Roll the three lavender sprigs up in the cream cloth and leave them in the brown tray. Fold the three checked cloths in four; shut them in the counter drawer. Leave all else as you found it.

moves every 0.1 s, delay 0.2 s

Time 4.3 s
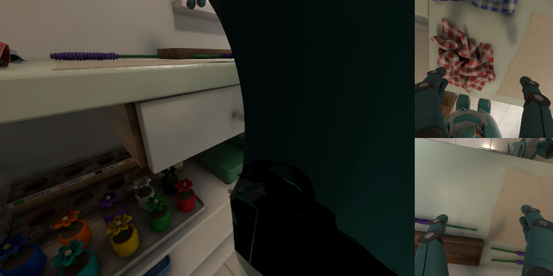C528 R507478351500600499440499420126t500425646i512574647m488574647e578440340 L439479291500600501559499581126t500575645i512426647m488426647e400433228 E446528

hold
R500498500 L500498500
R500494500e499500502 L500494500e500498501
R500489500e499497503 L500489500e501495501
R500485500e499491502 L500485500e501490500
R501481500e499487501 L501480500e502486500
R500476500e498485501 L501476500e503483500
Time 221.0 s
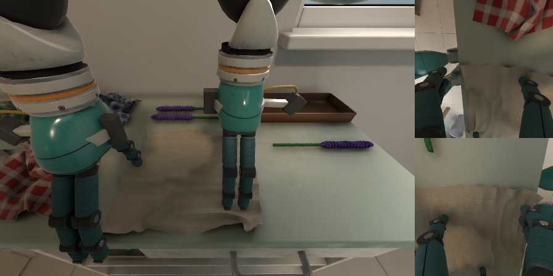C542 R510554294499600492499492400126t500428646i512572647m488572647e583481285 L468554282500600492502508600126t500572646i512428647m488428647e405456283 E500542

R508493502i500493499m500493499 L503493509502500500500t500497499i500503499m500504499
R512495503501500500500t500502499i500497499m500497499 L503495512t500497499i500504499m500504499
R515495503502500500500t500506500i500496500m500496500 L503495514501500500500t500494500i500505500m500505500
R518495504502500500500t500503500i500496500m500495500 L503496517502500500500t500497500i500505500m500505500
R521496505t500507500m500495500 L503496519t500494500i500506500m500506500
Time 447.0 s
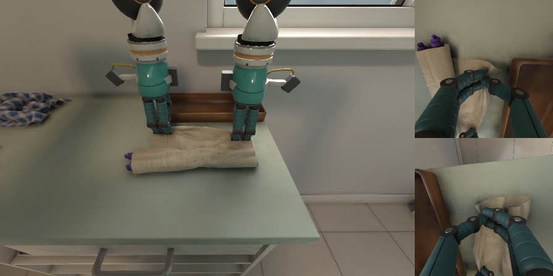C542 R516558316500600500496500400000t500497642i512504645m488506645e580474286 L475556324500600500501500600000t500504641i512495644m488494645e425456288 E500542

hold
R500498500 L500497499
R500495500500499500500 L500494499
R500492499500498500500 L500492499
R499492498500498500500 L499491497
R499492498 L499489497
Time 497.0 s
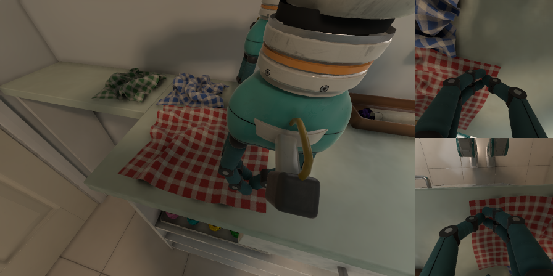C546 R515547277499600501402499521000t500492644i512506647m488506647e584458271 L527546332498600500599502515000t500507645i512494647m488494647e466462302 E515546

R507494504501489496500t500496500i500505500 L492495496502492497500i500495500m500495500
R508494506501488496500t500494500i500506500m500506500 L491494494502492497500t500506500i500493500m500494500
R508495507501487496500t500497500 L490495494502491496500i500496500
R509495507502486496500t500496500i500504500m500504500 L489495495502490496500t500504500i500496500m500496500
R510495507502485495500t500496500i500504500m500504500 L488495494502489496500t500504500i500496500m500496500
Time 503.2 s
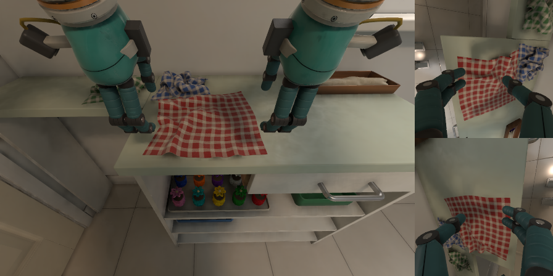C544 R524535311501591541498541409065t500458645i512541647m488541647e584437283 L470534313501591541501459591066t500542645i512459647m488459647e409438284 E500544

R499515489 L499514488
R499516488500499500500 L499517486
R499519486 L499519485501499500500
R499520485t500499500i500501500m500501500 L499520485t500501500i500499500m500499500e504516505
R499521486501500500500 L499520485e505516505
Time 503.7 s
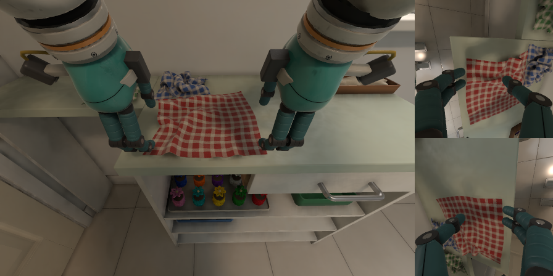C544 R524542306500591541499541409066t500458645i512541647m488541647e583441285 L470541308501591541501459591066t500542645i512459647m488459647e410442286 E500544

R499520488 L499519487e503517504
R499519490500499500500 L499518490e503517503
R499516493m500501500 L499517493t500501500i500499500e503515502
R499515496 L499515496
R499514498 L499514497
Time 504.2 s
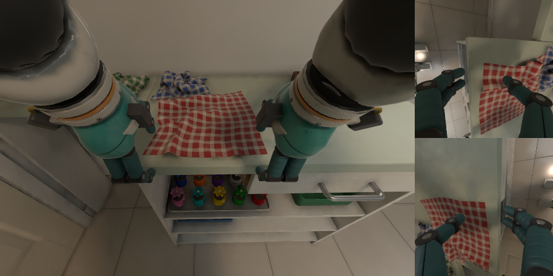C545 R525554295500591541500541409068t500457645i512542647m488541647e582453284 L472553297500591541500459591067t500543645i512459647m488458647e413453284 E500544

R500513499499500500500 L499513499
R500512499 L499512499499500500500
R500509500 L500509499
R500506500 L500506500
R500503500 L500503500
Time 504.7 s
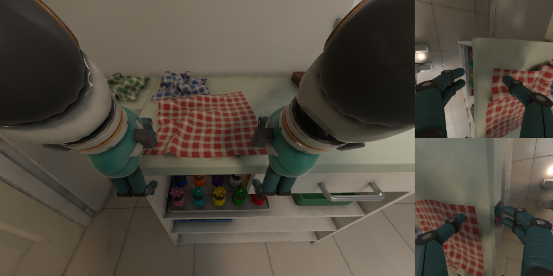C544 R523560298500591540500540409068t500457645i512542647m488542647e579458289 L469559300500591540500460591068t500543645i512458647m488458647e412458288 E500544

Lt500499500
R500500499t500505500i500496500m500496500 Lt500494500i500504500m500504500
R500500498t500503500i500497500m500497500 L500500499501500500500t500496500i500503500m500503500
R500500498502500500500t500501500i500499500m500499500 L499500497502500500500t500495500i500505500m500505500
R500500497503500500500t500506499i500495499m500495499 L499500496502500500500t500496500
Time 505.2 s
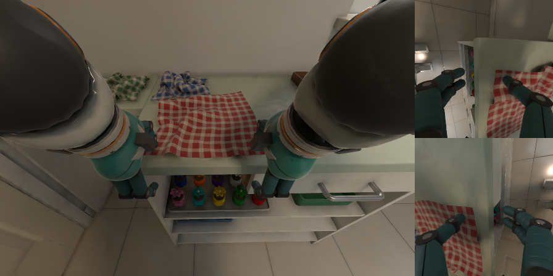C544 R523561298500591541500541409065t500459645i512541647m488541647e579459289 L469560300500591541500459591066t500542645i512459647m488460647e412460288 E500544

R501499496504500500500t500503500i500497500m500497500 L499500496503500500500t500489499i500508499m500508499e503502501
R501499495504500500500t500505500i500495500m500495500 L499500495504500500500t500495500i500505500m500505500
R501500494504500500500t500505500i500495500m500495500 L498500495505500500500t500495500i500505500m500505500
R501500495505500500500t500505500i500495500m500495500 L498500494505500500500t500497500m500503500
R501499494505500500500t500505500i500495500m500495500 L499499494505500500500t500489498i500508499m500508499
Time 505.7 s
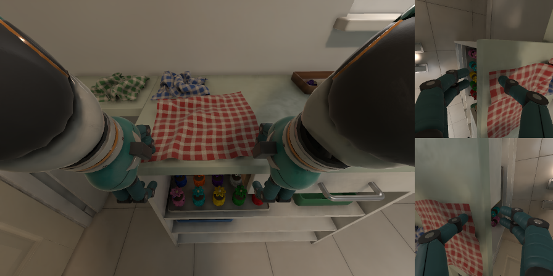C544 R523561296500589546500546411055t500464645i512536647m488536646e578461289 L469560297500589546500454589051t500535645i512467646m488467647e413461289 E500544

R501499494505501500500t500504500i500495500m500495500 L499499495505500500500t500495500i500505500m500505500
R501499495505501500500t500504500i500495500m500495500 L499499495504500500500t500496500i500505500m500505500
R501499495504500500500t500504500i500495500m500495500 L498500495504500500500t500497501i500504500m500504500
R501500496503500500500t500504500i500495500m500495500 L499500496504500500500i500504500m500505500
R501500497503500500500t500504500i500495500m500495500 L499500496503500500500t500496500i500504500
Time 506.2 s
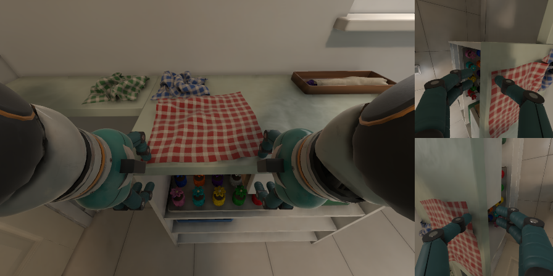C544 R523560293500584554500554416041t500470645i512529647m488529646e577465289 L468559295500584554500446584038t500528645i512473646m488473646e413465289 E500544

R500500498t500504500i500496500m500495500 Lt500496499m500504499
R500500499m500498500 Lt500489497i500508498m500508498
Rt500509497i500493498m500493498 Lt500498500i500501500m500501500
Rt500502500i500498500m500498500 Lt500494499i500505499m500505499
Rt500508498i500494498m500493498 Lt500504502i500498501m500496501
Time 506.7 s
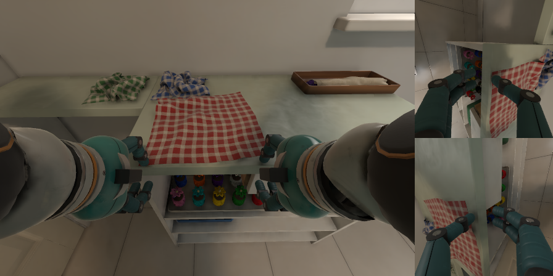C544 R524560292500582557500557418030t500476645i512523646m488523646e576467289 L467559293500582557500443582023t500520644i512479646m488481645e413468289 E500544

Rt500496502i500503501m500503501 L500500500t500505502i500497501m500496501
R500498500 L500499500500500500500t500506502
R501497501t500493501i500506501m500506501 L501497501501500500500t500506501i500497501m500496501
R501496502501500500500t500496501 L501496501t500502500i500498500
R501497502t500496500i500504500m500504500 L501497501501500500500t500502499i500497500m500497500
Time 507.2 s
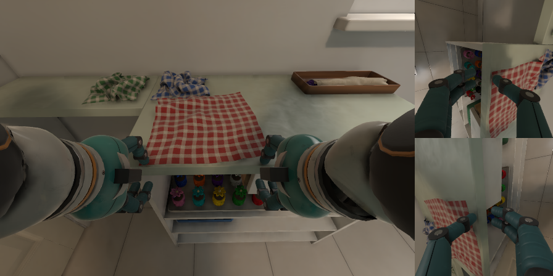C544 R524559292500582557500557418027t500477645i512522646m488522646e576467289 L467559293500582557500443582030t500525646i512478646m488478646e413468289 E500544

R501498504498500500500t500494500i500506500m500506500 L500498502i500497500
R501500506495500500500t500496500i500504500m500504500 L501500502499500500500t500503500i500496500m500496500e503495501
R501500509492500500500t500491500i500509500m500509500 L501500503497500500500
R501501509490500500500t500496500i500504500m500504500 L501501504497500500500t500504500i500496500m500496500
R500500509491500500500t500489500i500511500m500511500 L500501504497500500500m500497500
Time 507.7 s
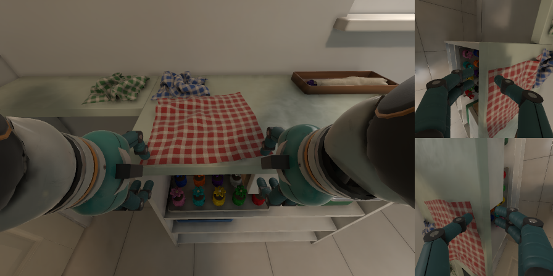C544 R524559294500585553500553415040t500471645i512528646m488528646e578464289 L468557294500582557500443582037t500528645i512474647m488474647e414466289 E500544

R500501506492500500500t500491500i500509500m500509500 L501501503496500500500
R500503504495500500500 L500502502496500500500
R500505502497500500500t500497500i500503500m500503500 L500504501497500500500t500499500
R500505500i500501500m500501500 L500505500497500500500t500499500
R500504499499500500500 L500504500497500500500
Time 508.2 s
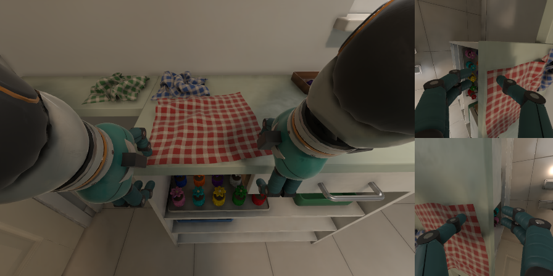C544 R525560297500591541500541409063t500459645i512540646m488539646e580458288 L468558296500586552500448586044t500531645i512471647m488470647e413464289 E500544

R500503499 L500502500
Li500501500m500501500
Rt500506500i500496500m500496500 L500502499500500500500t500496499i500503499m500503499
R500500499501500500500t500503500i500497500m500497500 Lt500497500i500502500m500502500
R500500498502500500500t500505500i500495500m500496500 L500501499501500500500t500495499i500504499m500504499
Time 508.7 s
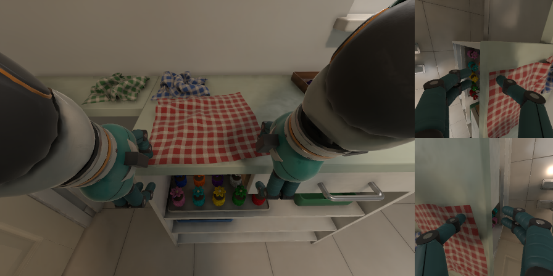C544 R524561297500592540500540408064t500458645i512540646m488540646e580459288 L468560296500587549500451587043t500531645i512471647m488471647e413464289 E500544

R500501497503500500500t500504500i500497500m500497500 L500501498t500501500i500501500m500502500
R500500496503500500500t500512498i500492499m500492499 L500501497501500500500t500493499i500504499m500505499
R500500496504500500500t500505500i500495500m500495500 L500501497502500500500t500497501i500501501m500501501
R500500496505500500500t500505500i500495500m500495500 L500501498502500500500t500496499i500502500m500502500
R500500495505500500500t500503500i500498500 L500501497502500500500t500490498i500507499m500507499
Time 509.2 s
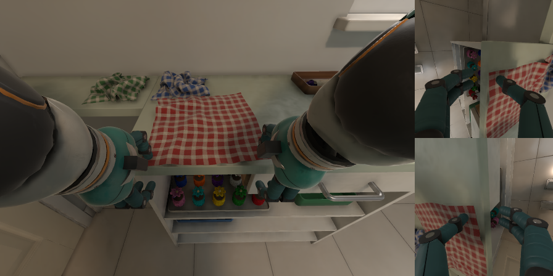C544 R524561296500590544500544410050t500466645i512533646m488533646e580461288 L468560295500586552500448586037t500529645i512475646m488475646e413465289 E500544

R500500495505500500500t500511498i500493499m500493499 L500501497502500500500t500496499i500502500m500502500
R500500495505500500500t500505500i500496500m500496500 L500501497502500500500t500491498i500505499m500506499
R500499495504500500500t500504501i500496501m500496501 L499501497t500498500i500501500m500501500
R500499495504500500500t500501501i500500501m500499501 L500501497501500500500t500492499i500505499m500505499
R500500497504500500500t500509498i500494499m500494499 L500501498502500500500t500499500i500501500m500501500
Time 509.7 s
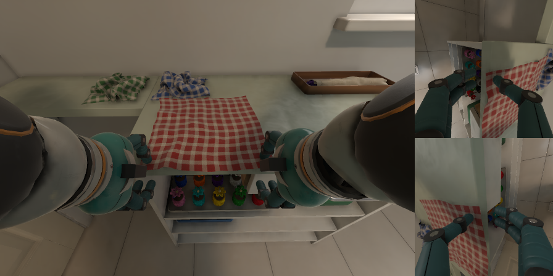C544 R525561293500585553500553415037t500473645i512526646m488527646e579465289 L468559294500583555500445583028t500524644i512479646m488480646e414467289 E500544

R500500497503500500500t500502500i500499500m500499500e494503501 L499501498t500493498i500505499m500505499
Rt500509497i500492498m500493498 Lt500501501i500497501m500496501
Rt500500501i500498501m500499501
Rt500505499i500496499m500496499 Lt500502502
Rt500498502i500501501m500501501
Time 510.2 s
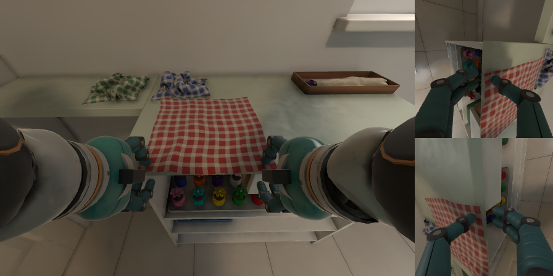C544 R525560292500582557500557418026t500479644i512522646m488522646e577467289 L468559293500582557500443582023t500522644i512482645m488482646e414468289 E500544

hold
Rt500498501m500501501
hold
Rt500501500i500499500m500498500 Lt500497500i500501500m500502500
Rt500504499i500498499m500497499 L500501501t500495499i500502500
R500500502t500503500i500498500m500497500 Lt500496499
Rt500506498i500496499m500496499 L500501502t500495499i500502500m500502500
R500500502t500502500i500499500m500498500 L500501502t500489496i500506498m500507498
R500499502t500503499i500499500 L500500502500500500500t500499500i500500501m500500501
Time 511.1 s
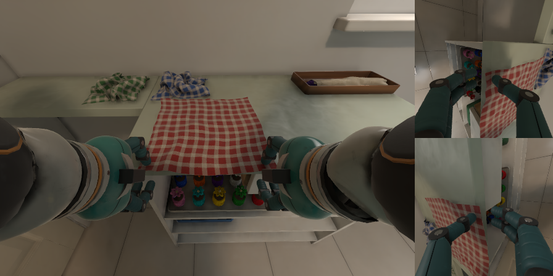C544 R525560292500582557500557418025t500478645i512520646m488520646e577467289 L468559294500582557500443582026t500523646i512480646m488480646e414468289 E500544

R500499502501500500500t500509497i500495498m500494498 L500500502t500493498i500504499m500504499e503496501
R500499503t500515495i500490497m500489497 L500500502t500489496i500508498m500507498e503496501
R500499502500500500500t500516494i500488496m500488496 L500499502t500485494i500511496m500511496
R500499501t500499502i500499502m500500502 L499499501t500502502i500501501m500501501
R500499501t500497502i500503502m500502502 L499499501t500500501i500500501m500500501
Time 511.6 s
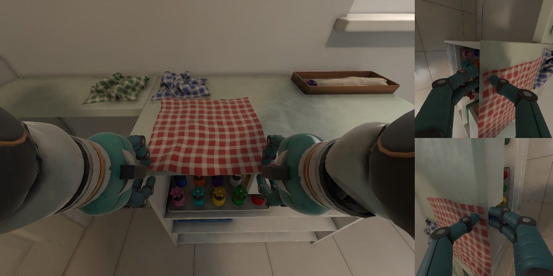C544 R525560293500582558500558418012t500486643i512515645m488514645e577467289 L468559295500582557500443582015t500516644i512485645m488485645e415467289 E500544

R500499501t500498502i500502502m500502502 Lt500494499i500505499m500505499
R500498502t500503499i500498499m500497499 L500499501t500483493i500513495m500513495
R500498501t500505499 L500498501t500484493
R500498500t500505499i500496499m500496499 L500498501t500488494i500509496m500510496
R500497501t500497503i500502502m500501502 L500498501i500508497m500509497
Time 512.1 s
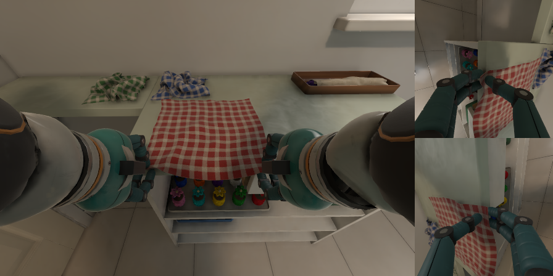C544 R525559294500582557500557418005t500489643i512512645m488511645e577465289 L468558295500582557500443582000t500507642i512493643m488493644e414466289 E500544

R500496501t500498501i500501501m500500501 L500497501t500490495
R500496501t500507497i500494498m500494498 L500496501
R500496501t500517491i500486494m500486493 L500495502t500491496i500506498m500507497
R500497501t500517491i500486494m500486493 L500496502t500490496i500507498m500508497
R500498501t500514493m500488495 L500498501t500489495i500508497m500509496
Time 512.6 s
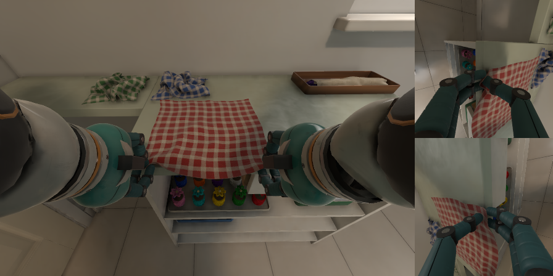C544 R525557294500582557500557418001t500491644i512510645m488508646e578464289 L468556296500582557500443582000t500505641i512496643m488495643e414464289 E500544

Lt500488494i500509496m500510496
Ri500491496 Lt500488494i500510496
R500500500m500487494 Lm500511496
Ri500490496 Lm500511495
Lt500487493i500510495
Li500511495m500512495
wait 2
R500496500499500500500 L500496500499500500500t500486493
R499492501497500500500 L500491500498500500500
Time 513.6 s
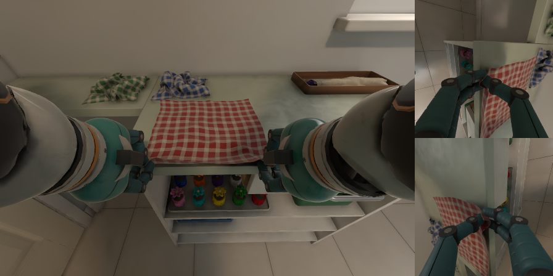C544 R525556295500582557500557418000t500495642i512506644m488507645e578463289 L468555296500582557500443582000t500504642i512496644m488496645e413463289 E500544

R499488501496500500500 L499487501496500500500
R499485501495500500500 L499485502495500501500m500512494
R498482501494500500500 L499483502494500500500t500486492i500512494e495475497
R498481501494500500500 L498481501494500500500
R498481501494500500500t500514493 L497481501494500500500
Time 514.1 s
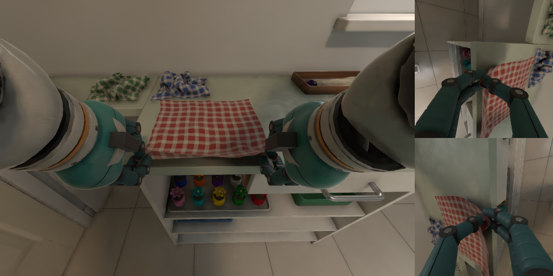C544 R524551295500585553500553415000t500495642i512506644m488507645e579456288 L468550297500585553500447585000t500504643i512496645m488496645e411457288 E500544

R498480501493500500500 L497481501493500500500
R497480501493500500500 L497481501493500500500
R497481501494500500500m500486494 L497480501494500500500e493475491
R496480500494500500500i500489495 L496480500494500500500
R495479500493500500500 L495479500493500501500
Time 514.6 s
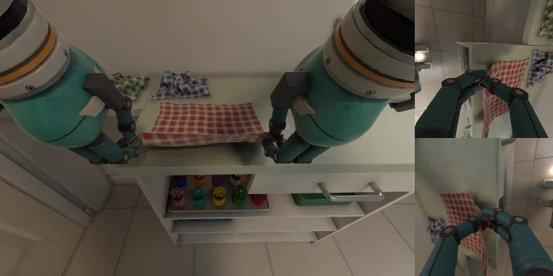C544 R523540295500591542500542409000t500496642i512506644m488507645e582443286 L466539297500591542500458591000t500504643i512496645m488496645e406444284 E500544

R494479500493500500500 L494479500492500500500
R494478500493500500500 L494479500493500500500
R493478499493500500500 L493479499493500500500
R493479499493500500500 L493478499493500500500e491482486
R493480499494500500500 L494479499494500500500
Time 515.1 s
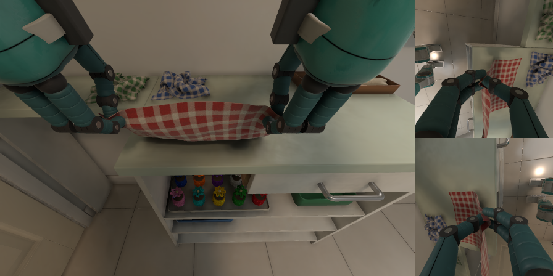C544 R520529295500595531500531405000t500496643i512506644m488507645e583433282 L464528296500595530500470595000t500504643i512496645m488496645e401432278 E500544

R494480499494500500500 L494480500495500500500
R494480498495500500500e498487495 L494481500495500500500
R494481499495500500500e498487495 L494481499495500500500
R494481498495500500500 L493481498495499500500
R493479498496500500500 L493480498495499501500
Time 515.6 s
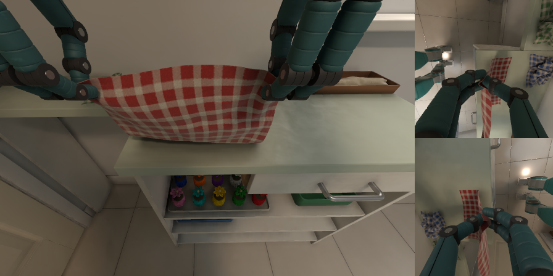C544 R517518294500598520500520402000t500496643i512505644m488507645e583425279 L460517296500598520500480598000t500504643i512496645m488496645e395425271 E500544

R493480498496500500500 L493480498495500501500
R494481498496500500500 L494480498496500500500
R494482498496500500500 L493482498496500500500
R494483498496500500500 L494483498497500500500
R494485498497500500500 L494485499497500500500e496493491
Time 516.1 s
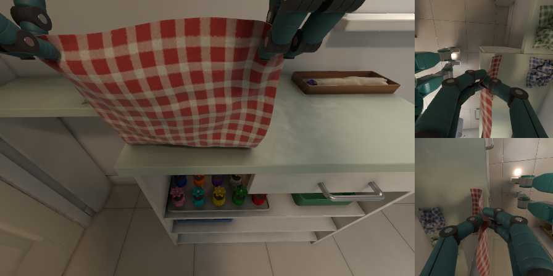C545 R515508289500599512500512401000t500496643i512505644m488507645e584422273 L458507290500599511500489599000t500504643i512497645m488496645e393422261 E500544

R495487498497500500500 L495487499497500500500
R496489498 L496489499
R497492499499500500500 L497492499499500500500
hold
R499499500
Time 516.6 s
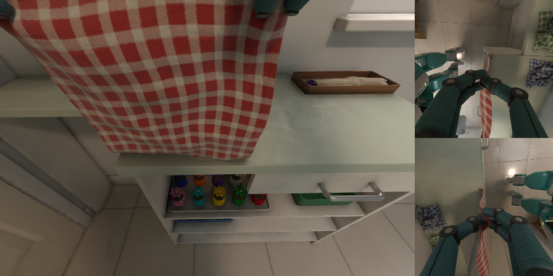C544 R510499292500600506500506400000t500496643i512505644m488507645e581418276 L454498293500600506500494600000t500504643i512497645m488496645e388418261 E500544

L500500500
hold
hold
hold
hold
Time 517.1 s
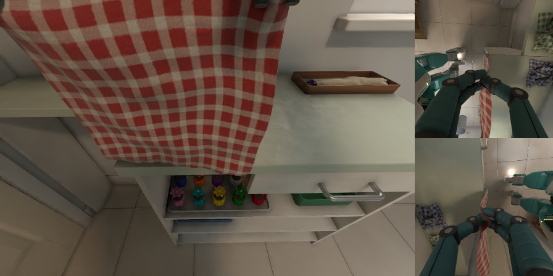C544 R510498291500600506500506400000t500496643i512505644m488507645e581418276 L453497293500600506500494600000t500504643i512497645m488496645e387418260 E500544

hold
hold
R500500496498500500500 L500501495498500500500
R500501491496500500500 L500501491496500500500
R500502490496500500500 L500501490496500500500
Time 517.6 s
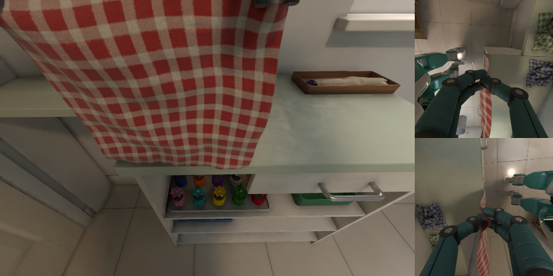C544 R510498291500600506500506400000t500496643i512505644m488507645e581418276 L453497293500600506500494600000t500504643i512497645m488496645e387418260 E500544

R501503492497500500500e499499499 L500503492497500500500
R501506496 L500506496
R500509500 L500510500
R500513504 L500513504
R500514508 L500513507
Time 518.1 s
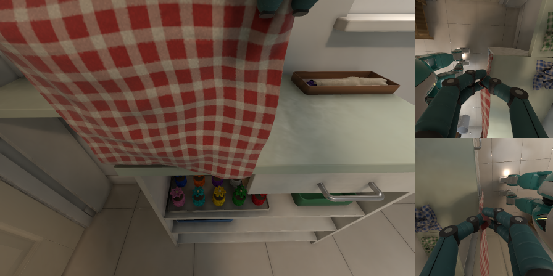C544 R510499287500600501500501400000t500496643i512505644m488507645e581418276 L453498289500600501500499600000t500504643i512497645m488496645e387419260 E500544

R500512511 L500511511
R500509515501500500500 L500509515501500500500
R500507520503500500500 L500507520503500500500
R500507524503500500500 L500507524503500500500
R500507526503500500500e495505504 L500508526503500500500
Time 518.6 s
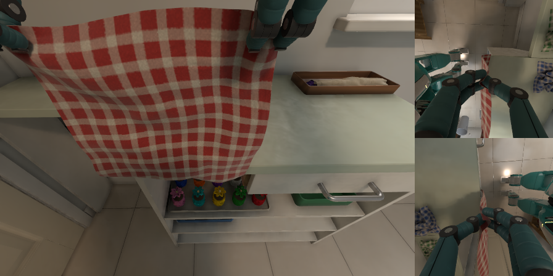C544 R510506292500600501500501400000t500496643i512505644m488507645e580423279 L453505294500600501500499600000t500504643i512497645m488496645e389422264 E500544

R500508525503500500500e494504504 L500509525503500500500
R500508523 L500509523
R500510521501500500500 L500510521501500500500
R501512521501500500500 L500512521502500500500
R501513521502500500500 L500513520e509505509
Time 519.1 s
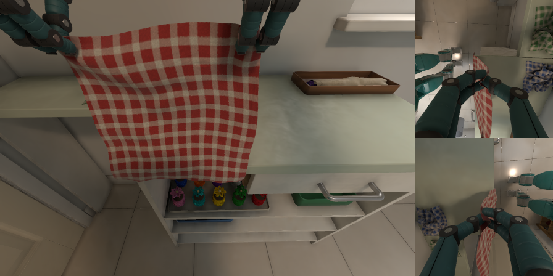C544 R510510305500600505500505400000t500496643i512505644m488507645e577426282 L453509307500600505500495600000t500504643i512497645m488496645e392425269 E500544

R500514520 L500514519
R499514519 L500514519501500500500
R500516519 L500516519
R500515519501500500500 L500516519501500500500
R500515518502500500500e492509505 L500515518502500500500
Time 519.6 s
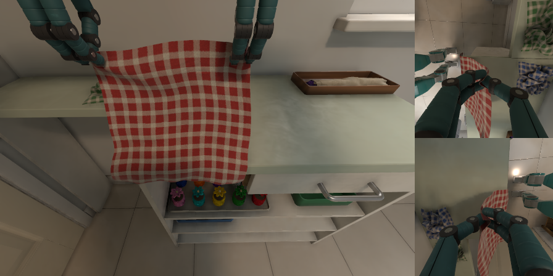C544 R510518317500600507500507400000t500496643i512505644m488507645e575433285 L453517318500600507500493600000t500504643i512497645m488496645e397430274 E500544

R500515517 L500515517
R500517517502500500500 L500516517502500500500
R500518518 L500518518
R500518518502500500500 L500519518502500500500
R501520518502501500500 L500519518503500500500
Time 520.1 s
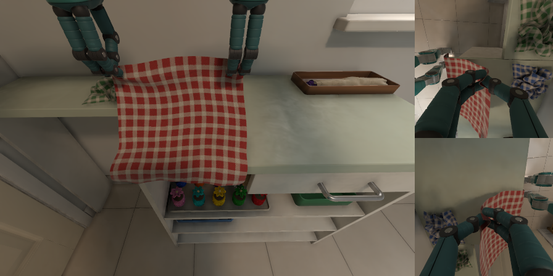C544 R510526327500600509500509400000t500496643i512505644m488507645e571440288 L453525328500600509500491600000t500504643i512497645m488496645e401436280 E500544

R500519517502501500500 L500519516
R500517515503500500500 L500518515502500500500
R500514512 L500514512502501500500
R501511509 L500510509502500500500
R500506505501500500500 L500506505
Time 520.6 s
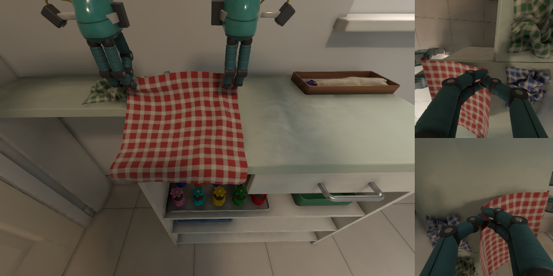C544 R510536336500599513500513401000t500496643i512505644m488507645e567448290 L453535337500599512500488599000t500504643i512497645m488496645e405444284 E500544

hold
hold
hold
hold
R497500501e495497501 L497500500
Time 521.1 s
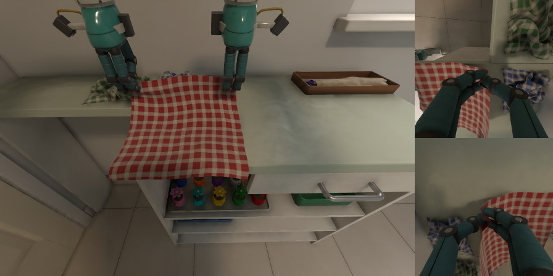C544 R510539338500599514500514401000t500496643i512505644m488507645e566451291 L453538340500599514500486599000t500504643i512497645m488496645e406446285 E500544

R493500501 L493500501
R491500502 L491500502
R492500503 L492500503
R495501505501500500500 L496501505
R498503506502500500500 L498503507502500500500
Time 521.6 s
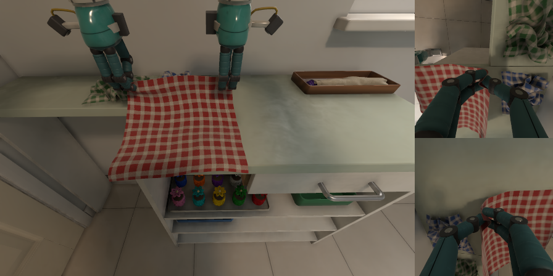C544 R507539339500599514500514401000t500496643i512505644m488507645e563450291 L450538341500599514500486599000t500504643i512497645m488496645e405446284 E500544

R499505509503500500500 L499505509503500500500
R499507511504500500500 L499507510504501500500
R499508511504500500500 L499507512504501500500e505502502
R499507511504500500500 L499507512505500500500
R500506510504500500500 L500506511505500500500
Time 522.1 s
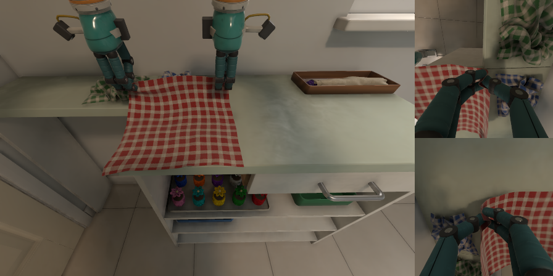C544 R506542344500598519500519402000t500496643i512505644m488507645e561453292 L449541345500598519500481598000t500504643i512497645m488496645e405448285 E500544

R500506508504500500500 L500506507503500500500
R500503505 L500503504
L500501501501500500500
L500500500
hold
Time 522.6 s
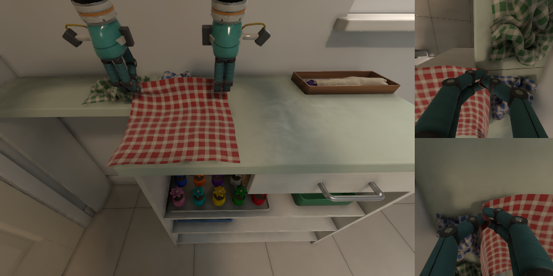C544 R505544348500597524500524403000t500496643i512505644m488507645e559455292 L449543349500597524500476597000t500504643i512497645m488496645e407450286 E500544

hold
R502500499 L502500500
R504499499 L504499499
R506498498 L506498497
R507498497 L506497496
R505497495 L505497496
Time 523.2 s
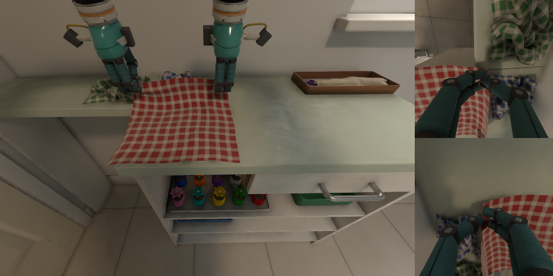C544 R506544348500597524500524403000t500496643i512505644m488507645e560455292 L450543349500597524500476597000t500504643i512497645m488496645e407450286 E500544

R503496494 L504497495
R502494493 L502494493
R501492491 L500491490
R499488488501500500500e505484498 L499489487501500500500
R499486485502500500500e505481497 L499487485
